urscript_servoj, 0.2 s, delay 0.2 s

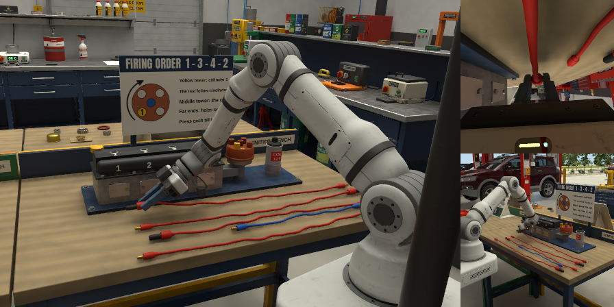R joints -4 53 91 78 53 44, 681 221 44, 15 79 -59, -98 19 -1, 20. Torso joints 555. Base. Camera -302 648 559, 77 -56 -32, -58 -82 4
servoj([-0.0743, 0.9259, 1.5965, 1.3582, 0.9231, 0.7704])
rq_move(210)
set_torso([0.555])
set_base([0.000, 0.000, 0.0000])

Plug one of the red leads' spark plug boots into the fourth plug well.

servoj([-0.0814, 0.7535, 1.5830, 1.0892, 0.9248, 0.9019])
rq_move(255)
